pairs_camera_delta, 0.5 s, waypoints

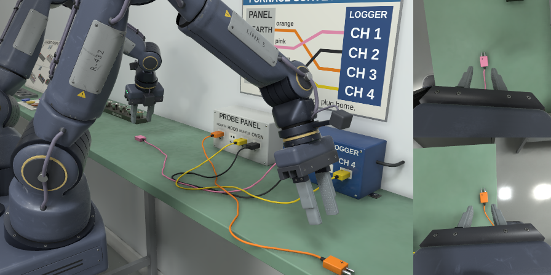R 195 126 682, 27 96 -2, -74 19 -65, 42. L -212 -63 1315, -20 77 60, 87 -14 47, 42. Base. Camera 406, 0 -96 -29

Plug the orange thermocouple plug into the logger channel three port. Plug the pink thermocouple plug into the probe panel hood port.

R: position x=-2 y=+5 z=-6 rotation rx=-0.2 ry=+2.8 rz=+0.9 | L: position x=+1 y=+1 z=+0 rotation rx=+0.0 ry=+0.2 rz=+0.1 | base forward=+0 left=+0 turn_left=+0.0
